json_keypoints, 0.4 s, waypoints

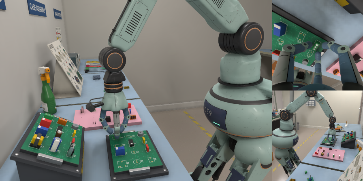R 486 43 45, 1 1 -100, -8 -100 -1, 27, tips 0 -25 146, 17 11 145, -16 11 145. Base. Camera 587 687 400, -25 -92 -31, -96 27 -3
{"arm": {"points": [485.3, 42.5, 164.9, 487.9, 67.0, 45.1, 484.0, 19.9, 44.7], "thumb": [0.0, -24.5, 145.6], "index": [17.1, 11.5, 145.1], "middle": [-16.1, 11.4, 144.7]}, "base": [0.0, 0.0, 0.000]}

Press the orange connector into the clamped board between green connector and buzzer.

{"arm": {"points": [462.4, 7.5, 205.8, 465.1, 34.4, 86.0, 460.7, -17.7, 85.6], "thumb": [0.0, -24.0, 146.2], "index": [21.1, 12.4, 146.4], "middle": [-20.4, 12.4, 146.1]}}
